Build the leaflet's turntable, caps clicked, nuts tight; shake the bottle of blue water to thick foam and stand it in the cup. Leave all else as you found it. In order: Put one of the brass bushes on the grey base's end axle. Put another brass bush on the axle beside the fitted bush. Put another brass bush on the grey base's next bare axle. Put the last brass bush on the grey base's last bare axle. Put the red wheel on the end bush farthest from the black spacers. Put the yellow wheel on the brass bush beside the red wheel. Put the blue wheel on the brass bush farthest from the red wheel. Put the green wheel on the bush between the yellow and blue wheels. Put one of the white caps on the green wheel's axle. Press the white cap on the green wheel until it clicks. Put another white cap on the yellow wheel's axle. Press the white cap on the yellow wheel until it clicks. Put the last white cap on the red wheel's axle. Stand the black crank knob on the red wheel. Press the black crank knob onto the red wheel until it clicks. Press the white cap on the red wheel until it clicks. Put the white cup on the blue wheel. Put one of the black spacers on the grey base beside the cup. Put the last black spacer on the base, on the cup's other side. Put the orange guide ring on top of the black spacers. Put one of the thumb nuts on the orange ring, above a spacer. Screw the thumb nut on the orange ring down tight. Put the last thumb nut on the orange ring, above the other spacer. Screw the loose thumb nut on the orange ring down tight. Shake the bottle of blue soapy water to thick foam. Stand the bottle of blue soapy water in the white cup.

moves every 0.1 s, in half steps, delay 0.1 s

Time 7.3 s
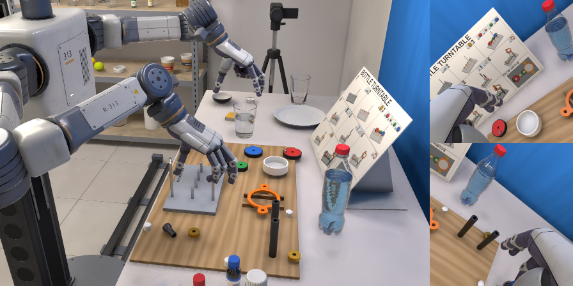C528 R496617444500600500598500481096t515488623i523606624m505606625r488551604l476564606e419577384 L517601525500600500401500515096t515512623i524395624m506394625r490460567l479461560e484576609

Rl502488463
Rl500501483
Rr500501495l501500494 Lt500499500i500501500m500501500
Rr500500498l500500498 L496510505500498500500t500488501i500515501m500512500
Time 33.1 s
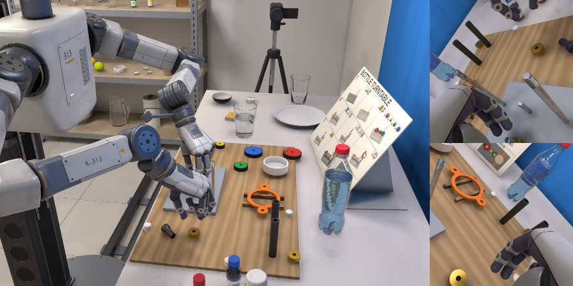C528 R488644445501600500599499517021t515529624i524565625m506565625r490540566l479539560e406589381 L488651502501600500436500577022t515472624i524436625m506434626r490458559l478460553e479606604

L500406500m500501500r500500504l500500502
L500424500r500500502
L500440500r500500502l501500502
L500464500r500500502
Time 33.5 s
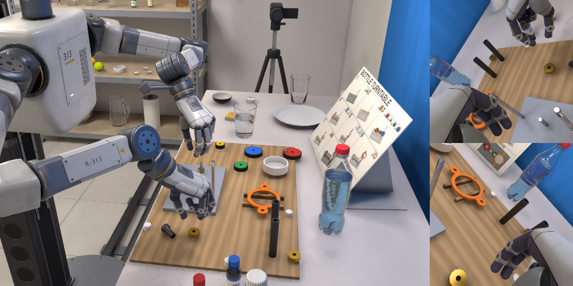C528 R488644445501600500599499517021t515529624i524565625m506565625r490540566l479539560e406589381 L488632502501600500436500577022t515472624i524434625m506435626r490459563l478460557e484596603

Ll501500502
Lr500501501
hold
Lr500501501l500501501
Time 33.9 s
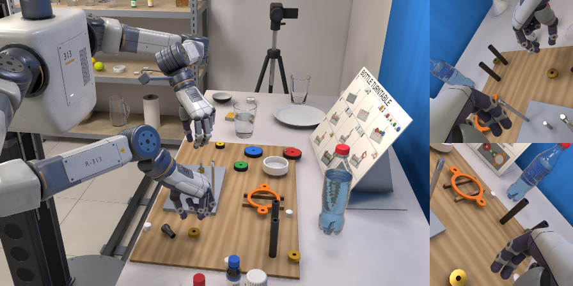C528 R488644445501600500599499517021t515529624i524565625m506565625r490540566l479539560e406589381 L488627502500600500436500577022t515472624i524434625m506435626r490459566l479460559e484593602

Lt500501501i499498501m500500499
Lt500509502i499488503m499508494
Lt500523502i497474502m499519477
Lt500533499i493467498m500520462
Lt500531497i493472496m501512463
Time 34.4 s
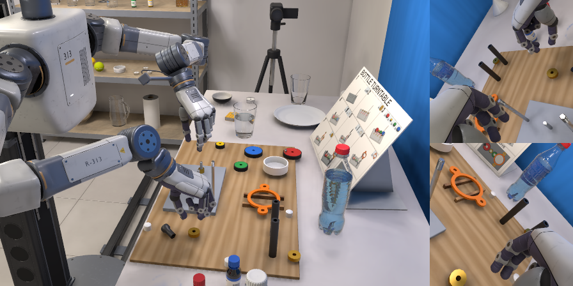C528 R488644445500600500599500517021t515529624i524565625m506565625r490540566l479539560e406589381 L488627502500600500436500577039t515487627i522416628m505450610r490460566l478461560e484593602

Li494484496m501504475
hold
Lm500501494
Lm500499496
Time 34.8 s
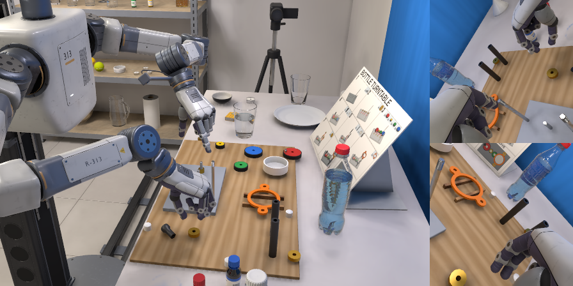C528 R488644445501600500599499517021t515529624i524565625m506565625r490540566l479539560e406589381 L488627502500600500436500577071t515512623i515394624m506457578r490460566l478461560e484593602

L501498512500498500500t501489501i500512502m500499497
L500496532498494501500t500489501
L501504560498488504500t500486501i500513501
L501520585498480504500t500488500i500511500e461500587
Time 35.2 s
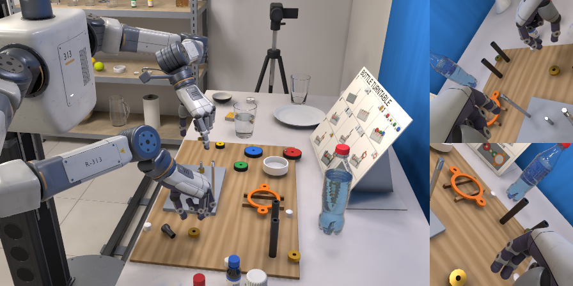C528 R488644445501600500599499517021t515529624i524565625m506565625r490540566l479539560e406589381 L488627506500600500434500575056t515502624i515405626m506456574r490460566l478461560e483593605

L502536604497474502500t500488500i500511500
L502546616495470503500t500488500i500511500
L501552622496468505500t500489500i500511500
L502554624496468505500t500490500i500512500
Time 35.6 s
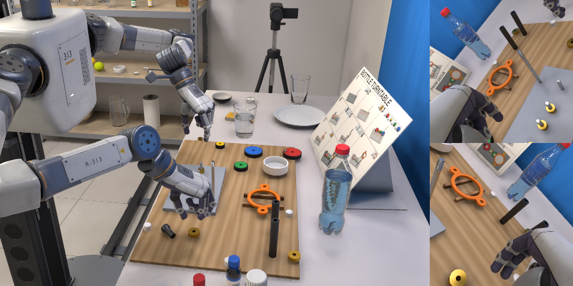C528 R488644445501600500599499517021t515529624i524565625m506565625r490540566l479539560e406589381 L489634527498600497421500562035t515488625i515419626m506456574r490460566l478461560e472594625

L503554625495466503500t500491500i500512500
L502554626495466503500t500491500i500506500
L501552622495468503500t500498500i500504500
L501550615496470501500t500497500
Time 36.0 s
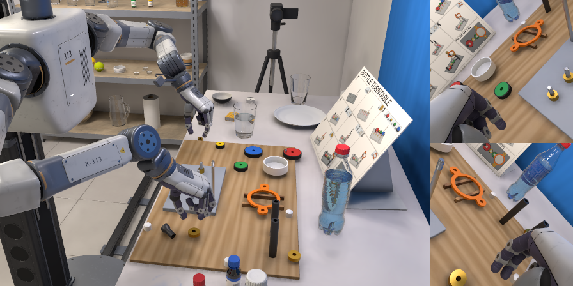C528 R488644445501600500599499517021t515529624i524565625m506565625r490540566l479539560e406589381 L489645553496600492409500542018t515476625i515430626m506456574r490460566l478461560e450592646

L502546606496472501500t500498499i500506499r500500499l501500499
L501542595496474501500t500498500i500501500r501500500l501500500
L502538579497478502500r501500500
L501534568497482502500r500500501
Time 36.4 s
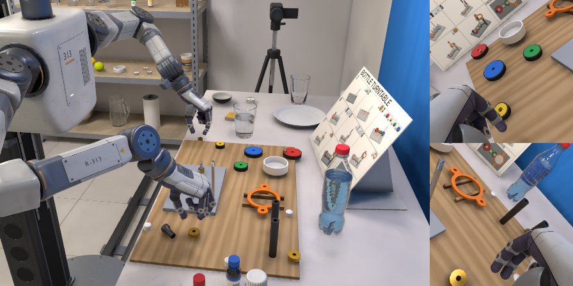C528 R488644445501600500599499517021t515529624i524565625m506565625r490540566l479539560e406589381 L489654573497599488403500523015t515475624i515433625m506456574r490460566l479461560e431583656

L500530552498486501500r499500500
L500528534499492498500
L501520519500496500500
L501510509500498500500
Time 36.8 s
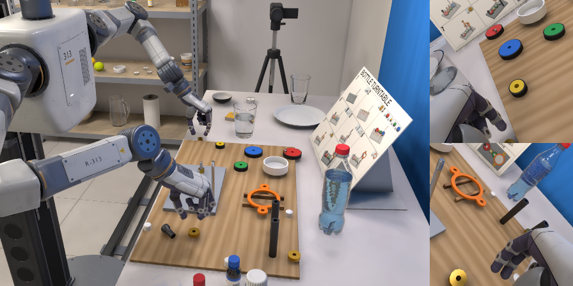C528 R488644445501600500599499517021t515529624i524565625m506565625r490540566l479539560e406589381 L489660583498599486401500515015t515475625i516432626m506456574r490460566l479461560e425578658

hold
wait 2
L500502500
L500506500
L500510500
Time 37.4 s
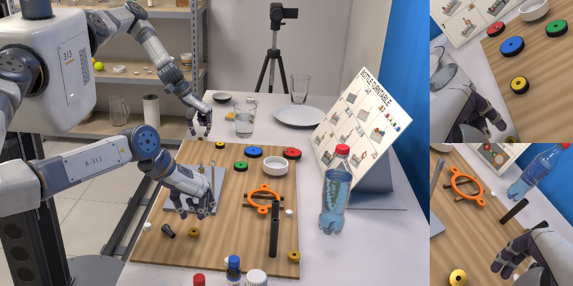C528 R488644445501600500599499517021t515529624i524565625m506565625r490540566l479539560e406589381 L489661583498599486401500515015t515475625i516432626m506456574r490460566l479461560e425578658

L500512500
L500512500
L500512500
L502510499
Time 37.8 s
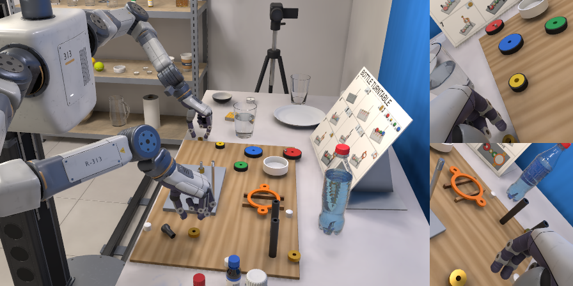C528 R488644445501600500599499517021t515529624i524565625m506565625r490540566l479539560e406589381 L489663583498599486401500515015t515475625i516432626m506456574r490460566l479461560e426579657

L502510499
L500508500
hold
hold
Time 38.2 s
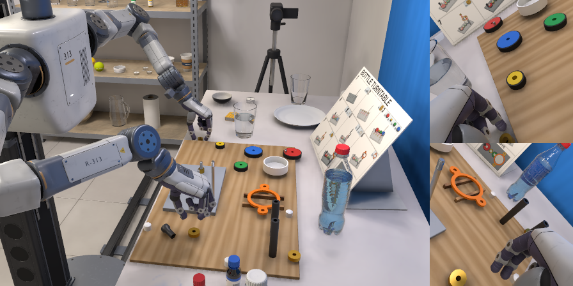C528 R488644445500600500599500517021t515529624i524565625m506565625r490540566l479539560e406589381 L489665583498599486401500515015t515475625i516432626m506456574r490460566l479461560e427581657

hold
R497488485500504500500i500501500m500501500 Lt500494500i500506500
R495480469500508500500
R491482450500514500500 Lt500494500i500506500
R490494441501518502500 L500500500t500495500i500507500
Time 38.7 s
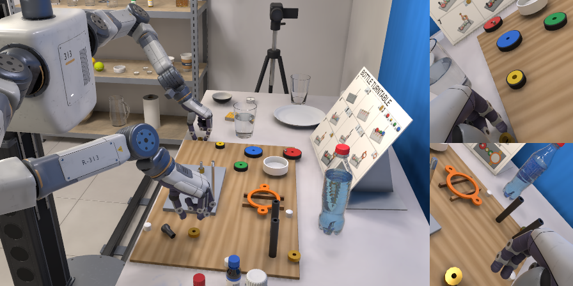C528 R488642442501600500599499514022t515529624i524565625m506566625r490540566l479539560e404587381 L489666583498599486401500515009t515471625i516436626m506456574r490460566l479461560e427581657

R490504441501518502500 Lt500495500i500506500
R494510450500516500500 Lt500498499i500503499
R496514463498510501500 Lt501493497i501507497m500500499r500500499l500499499
R497516478498506501500 Lt501487495i502512495m500500497r500500497l500500497
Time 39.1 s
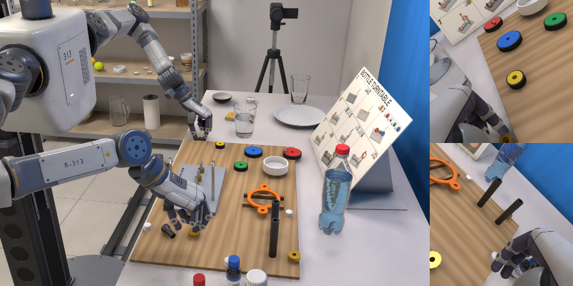C528 R486642431500600500600500502022t515529624i524566625m506566625r490540566l479539560e396583379 L489665583498599486401500515005t515468625i515440626m506456574r490460566l479461560e426581657

R499510488 Lt502484495i503514495l501500497
R499504496 Lm500500497r500500497l501500497
Lt502486496m500500497r500500497l501499497
L502496499i501514495m500500497
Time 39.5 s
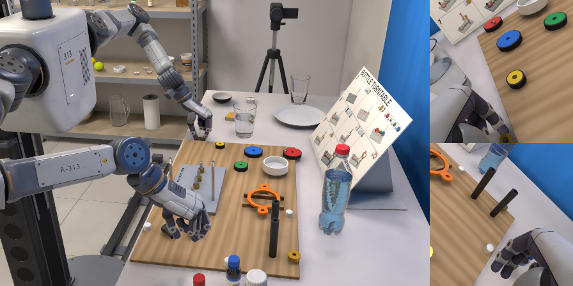C528 R486644428500600500600500499022t515529624i524566625m506566625r490540566l479539560e395583379 L489666583498599486401500515003t515467624i517441626m506456571r490460563l479461557e427581657

L500478493m500500497r500500497l500500498
L499458478m500500497r500499497l500500498
L496454446500504500500
L497460414500506500500m500500497r500499497l500499498e552538480
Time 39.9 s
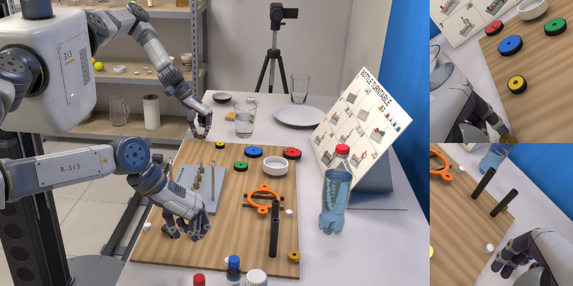C528 R486644428500600500600500500022t515529624i524566625m506566625r490540566l479539560e395583379 L489661582498599486401500515004t515467624i516441625m506456568r490460560l479460554e426580657

L496468387500508500500e581558465
L498472374500508500500m500500497r500499498
L495476366500510500500l500499499
L494476364500510500500
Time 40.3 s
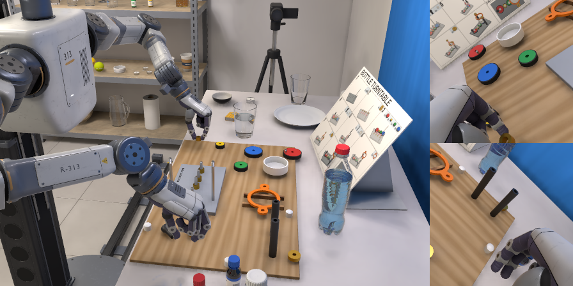C528 R486644428500600500600500500022t515529624i524566625m506566625r490540566l479539560e395583379 L489654561498599486402500520004t515467624i516441625m506456565r490459557l478459552e441590651

L494476367500508500500m500499499r500499499l500499499
L494476367500508500500e603554383
L495474366500508500500e596542373
L495474369500510500500e583532368
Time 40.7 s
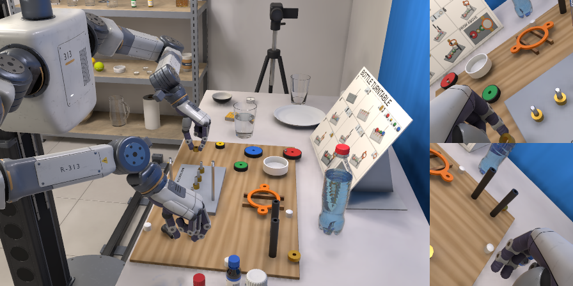C528 R486644428500600500600500500022t515529624i524566625m506566625r490540566l479539560e395583379 L488649533497599487403500526004t515467624i516441625m506455563r490458556l478458551e463605630

L493476370498510501500e568526368
L495478379500508500500e556514375
L497486392500506500500e541508388
L497494406500506500500
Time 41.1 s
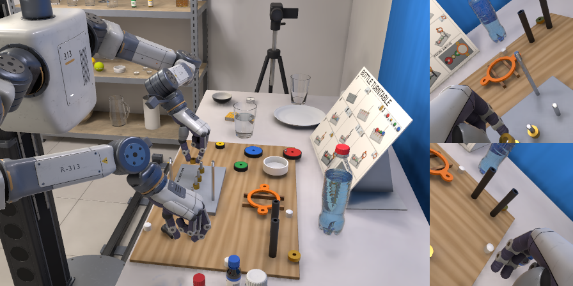C528 R486644428500600500600500500022t515529624i524566625m506566625r490540566l479539560e395583379 L487645507495599487405500532004t515467624i516441625m506455563r490458556l478458551e477610604

L497508424
L496520442499504498500
L497530465
L501530484
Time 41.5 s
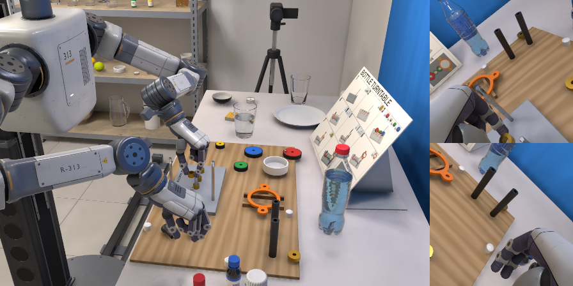C528 R486644428500600500600500500022t515529624i524566625m506566625r490540566l479539560e395583379 L486646491495599488406500535004t515467624i516441625m506455563r490458556l478458551e481612587

L501520494
hold
hold
hold
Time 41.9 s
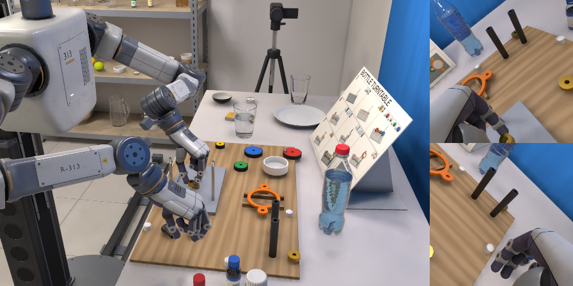C528 R486644428500600500600500500022t515529624i524566625m506566625r490540566l479539560e395583379 L486650489495599487406500535004t515467624i516441625m506455563r490458556l478458551e480614585

L501500502
L501502502
L503506500
L503508500
L500510500
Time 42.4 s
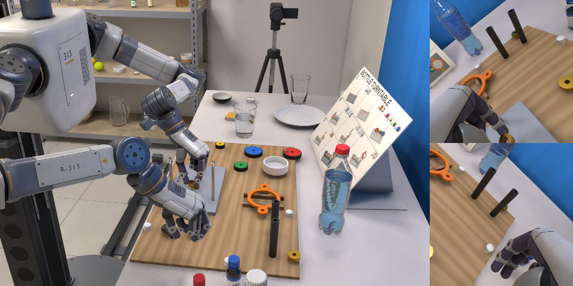C528 R486644428500600500600500500022t515529624i524566625m506566625r490540566l479539560e395583379 L486650489495599487406500535004t515467624i516441625m506455563r490458556l478458551e480615586

L500512500
L500512500
L500512500
L500512500
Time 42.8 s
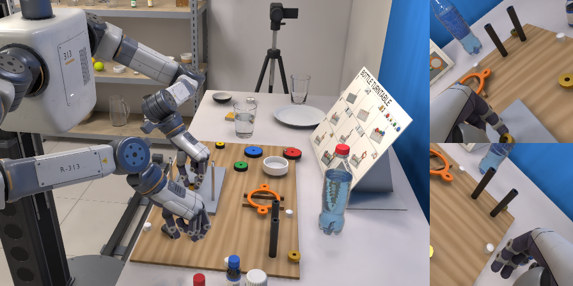C528 R486644428500600500600500500022t515529624i524566625m506566625r490540566l479539560e395583379 L487653489495599487406500535004t515467624i516441625m506455563r490458556l478458551e479616586

L500512500
L500510500e501498502
L500510500
L500510500
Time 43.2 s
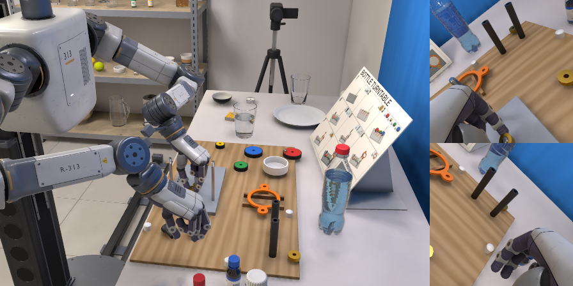C528 R486644428500600500600500500022t515529624i524566625m506566625r490540566l479539560e395583379 L487655489495599487406500535004t515467624i516441625m506455563r490458556l478458551e479616586

L498512501
L500512500
L500512500
L499512498
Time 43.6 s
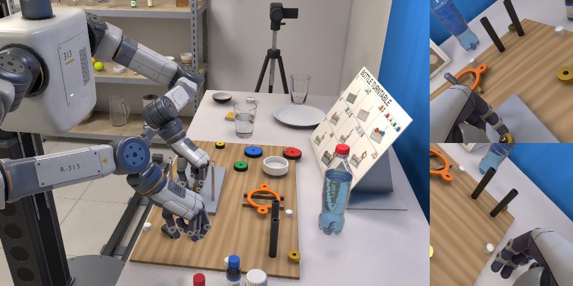C528 R486644428500600500600500500022t515529624i524566625m506566625r490540566l479539560e395583379 L487657489495599487406500535004t515467624i516441625m506455563r490458556l478458551e478617586

L500510500
L500510500
L500512500
L500510500
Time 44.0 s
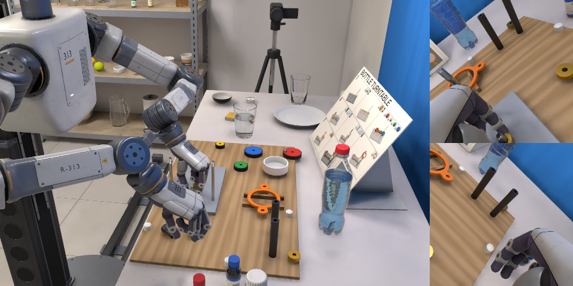C528 R486644428500600500600500500022t515529624i524566625m506566625r490540566l479539560e395583379 L487659489495599487406500535004t515467624i516441625m506455563r490458556l478458551e478618587

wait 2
L498500501t502489497i502510497r500499500
Lt501496499i501503499
L500498500t500501500i500499500r500501500
L500492500t500503500i499497500r500501500
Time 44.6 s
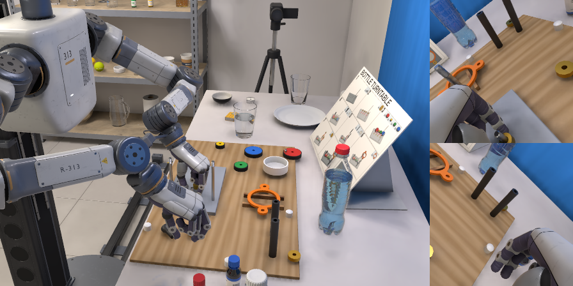C528 R486644428500600500600500500022t515529624i524566625m506566625r490540566l479539560e395583379 L486660489495599487406500535005t515467624i516440626m506455563r490457556l478458551e477619587

L500470500t500505500i499496500
L500444500
L502418499t500502500i500497500m500500502r500500502l500501501e525462490
L499402498m500502504r500501504l500502504e528452485
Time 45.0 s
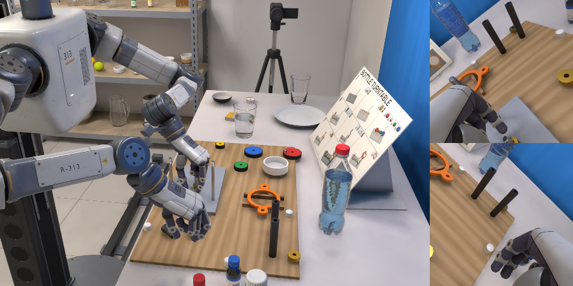C528 R486644428500600500600500500022t515529624i524566625m506566625r490540566l479539560e395583379 L486653489495599487406500535012t515472624i515436626m506455563r490458556l478458551e478617586

L499400498m500501508r500503504l501503504e527452483
L500408500m500500505r500501506l501501505e523458484
L500422500m500500503e518464484
L500438500m500500502l500500503e515468490
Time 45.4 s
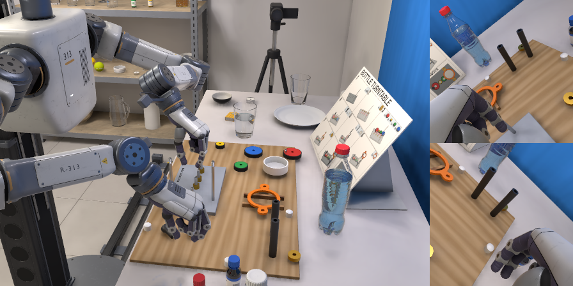C528 R486644428500600500600500500022t515529624i524566625m506566625r490540566l479539560e395583379 L486633489496599487406501535012t515472624i515434626m506456570r491460562l479461556e484607583

L500464500m500500502r500500502e507480490
Lm500500502r500500502l500500502
L500498500m500500502
Lm500500502
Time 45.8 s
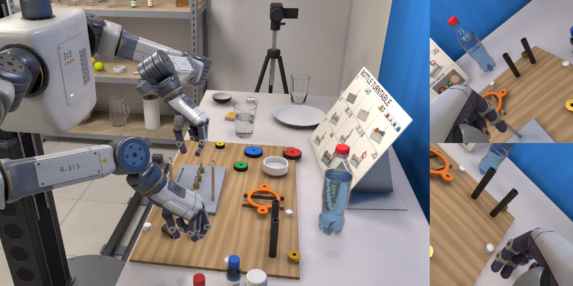C528 R486644428500600500600500500022t515529624i524566625m506566625r490540566l479539560e395583379 L486627489495599487406500535012t515472624i515434626m507456572r491460565l478461559e486603581

Lm500500502
Lt500501500i500498500m500500502
Lt500510502i500488502m499499512
Lt500524502i501477502m498487534
Lt500534500i504468499m498458547
Lt500530497i507473497m499446539r500500501
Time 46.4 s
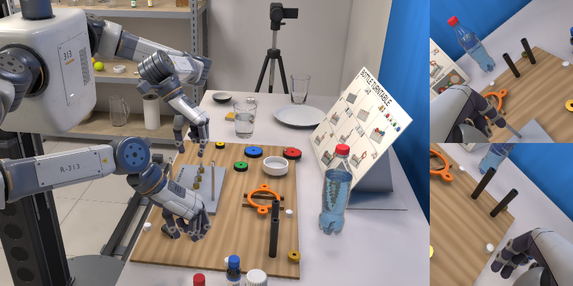C528 R486644428500600500600500500022t515529624i524566625m506566625r490540566l479539560e395583379 L486627489495599487406500535028t515482626i515422628m506456588r491460565l478461559e486603581

Li507483496m502451517
Lt500508498i505493498m502472502
hold
hold
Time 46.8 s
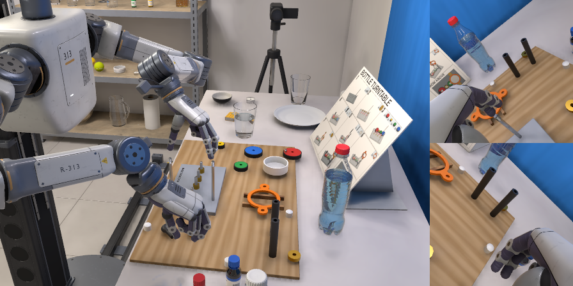C528 R486644428500600500600500500022t515529624i524566625m506566625r490540566l479539560e395583379 L486627489495599487406500535096t515511623i523395624m506398626r491460566l478461559e486603581

Lm500499500
L510498507t500489501i500516501m500513500
L528494522
L551498540t500486500m500512500
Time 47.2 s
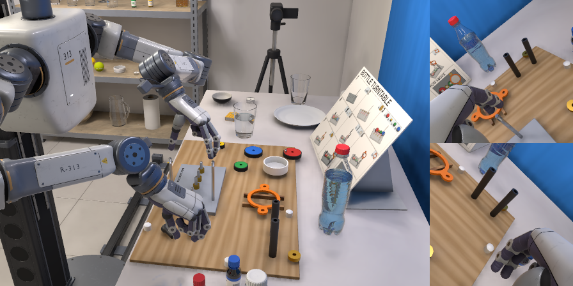C528 R486644428500600500600500500022t515529624i524566625m506566625r490540566l479539560e395583379 L488627490495599487406500535089t515506624i524404626m506401625r491460566l478461559e486603582

L569512556503500500500t500496500i500499500m500501500
L583528569504500499500t500490500i500503500m500505500r500500498l501500499
L593538576506500498500t500498500i500501500m500503500r499500500l501500501
L598544580505500497500e477492578
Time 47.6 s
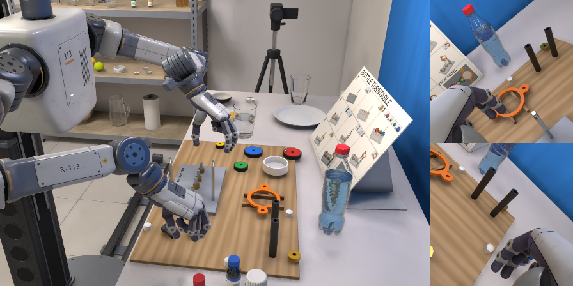C528 R486644428500600500600500500022t515529624i524566625m506566625r490540566l479539560e395583379 L502630502496599489406500535071t515495624i524410625m506409625r490460565l479461559e484602595

L603544584505500497500r500500501
L601542583505500497500
L601542583506500498500
L602544582
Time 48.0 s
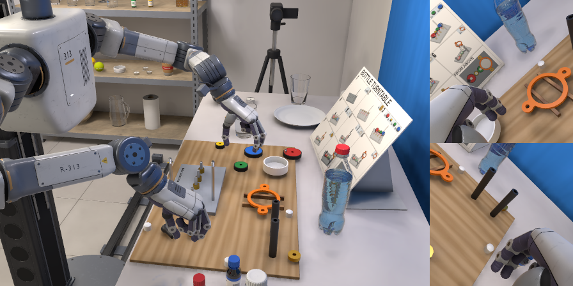C528 R486644428500600500600500500022t515529624i524566625m506566625r490540566l479539560e395583379 L523639518497600493406500535070t515496624i524411625m506410625r490460566l479461560e479601609

L601544580503498498500
L600542581505498497500
L594540578505500497500
L587538571505500497500e501494502
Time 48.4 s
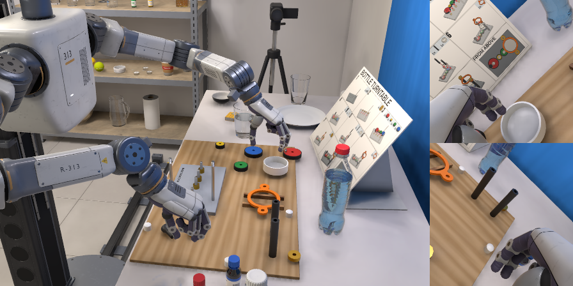C528 R486644428500600500600500500022t515529624i524566625m506566625r490540566l479539560e395583379 L544648535498600497406499535070t515496624i524411625m506410625r490460566l479461560e476601615

L578534562
L567528553503500498500
L556528544503500498500
L542526534
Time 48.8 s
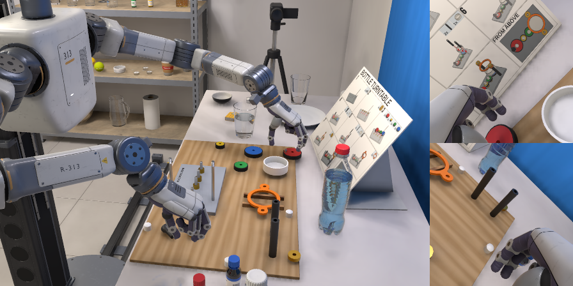C528 R486644428500600500600500500022t515529624i524566625m506566625r490540566l479539560e395583379 L559654548499600499406499535070t515496624i524411625m506410625r490460566l479461560e476601615

L529526524
L516520513
hold
hold
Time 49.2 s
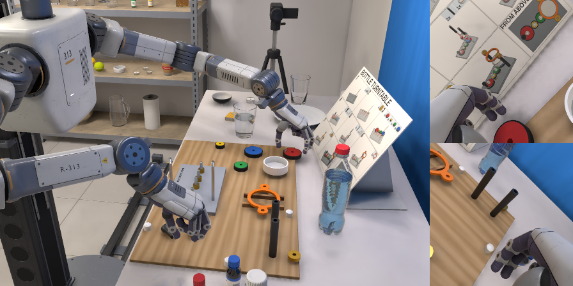C528 R486644428500600500600500500022t515529624i524566625m506566625r490540566l479539560e395583379 L564659552500600500406500535070t515496624i524411625m506410625r490460566l479461560e477602612

L500498500
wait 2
L500504500
L500508500
L500512500
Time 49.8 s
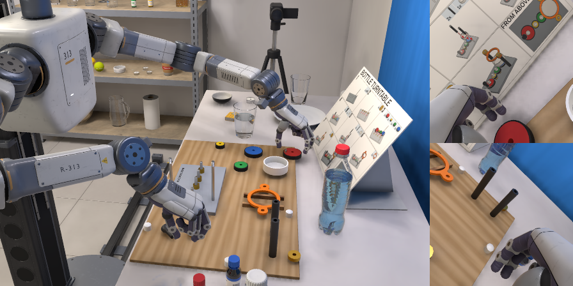C528 R486644428500600500600500500022t515529624i524566625m506566625r490540566l479539560e395583379 L564659552500600500406500535070t515496624i524411625m506410625r490460566l479461560e477602612

L500512500
L499512498
L499512498
L500512500
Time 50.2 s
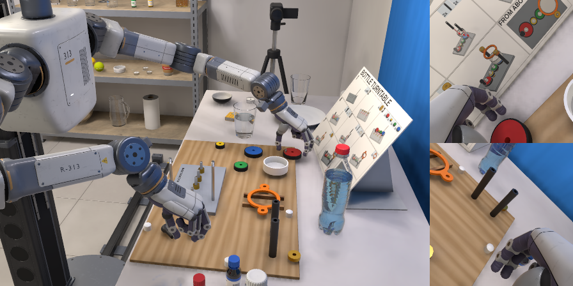C528 R486644428500600500600500500022t515529624i524566625m506566625r490540566l479539560e395583379 L564661552500600500406500535070t515496624i524411625m506410625r490460566l479461560e477603612

L500510500
L500506500
hold
hold
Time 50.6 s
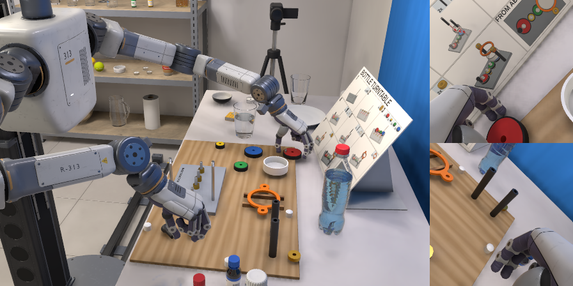C528 R486644428500600500600500500022t515529624i524566625m506566625r490540566l479539560e395583379 L564663552500600500406500535070t515496624i524411625m506410625r490460566l479461560e477604611

Lt500494500i500505500m500505500
L500500500
Lt500494500i500505500m500505500
Lt500495500i500505500m500505500
Lt500495500i500505500m500505500
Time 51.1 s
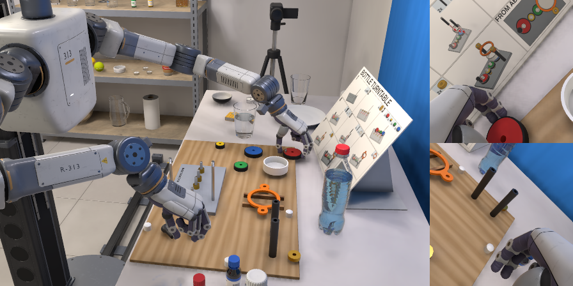C528 R486644428500600500600500500022t515529624i524566625m506566625r490540566l479539560e395583379 L564663552500600500406500535060t515490624i524415625m506415625r490460566l479461560e477604611

Lt500496500i500505500m500505500
Lt500498500i500501500m500501500
Lt500492500i499503500m500502500r500500498l500500498
Lt501486499i499505500m500505499r500500497
Lt501484499i499506500m500506499l500500497
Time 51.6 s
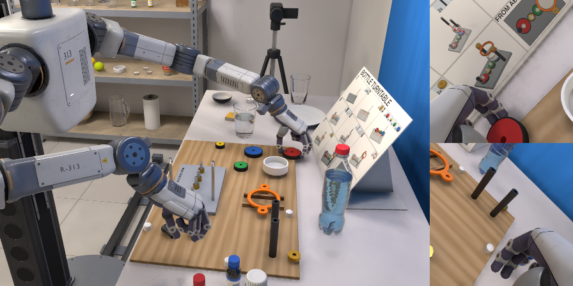C528 R486644428500600500600500500022t515529624i524566625m506566625r490540566l479539560e395583379 L564663552500600500406500535055t515488624i524419625m506418625r490460565l479461559e477604611

L500496500t501485498i500508499m500508498r500500497l501500497
L497476500r500500497
L492452496i499509499r500500497l501499498
L469438488t501485498i499508499m500507499r500500497l500500498
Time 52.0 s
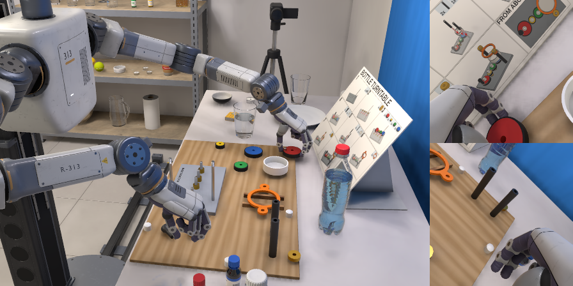C528 R486644428500600500600500500022t515529624i524566625m506566625r490540566l479539560e395583379 L564660552500600500406500535053t515487624i524419625m506419625r490460562l479461556e477604612

L439440477e489476537
L407456463r500500497l500500498
L390476456
L379492451501500502500
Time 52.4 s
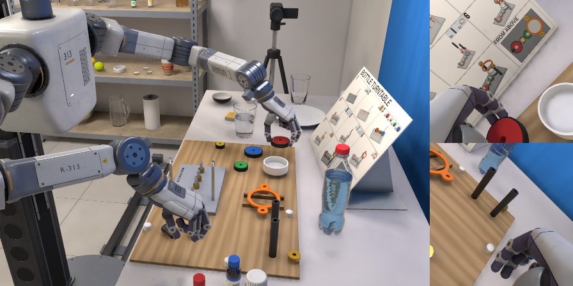C528 R486644428500600500600500500022t515529624i524566625m506566625r490540566l479539560e395583379 L550650546501600500406501535053t515487624i524419625m506419625r491460559l479460553e474600618

L376494450r499499498l500499498
L375496449
L376496450e494510502
L382498451r500498499l500499499
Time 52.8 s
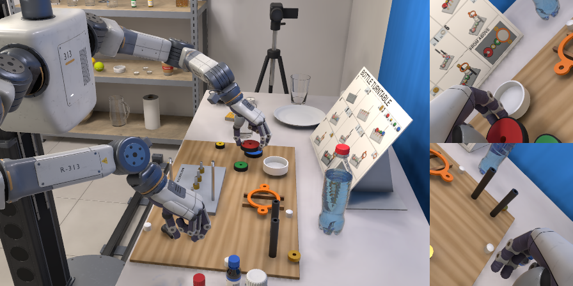C528 R486644428500600500600500500022t515529624i524566625m506566625r490540566l479539560e395583379 L525648536501600500406500535053t515487624i524419625m506419625r490459557l479459551e470602623

L390498456
L402500459
L413500464
L429500469
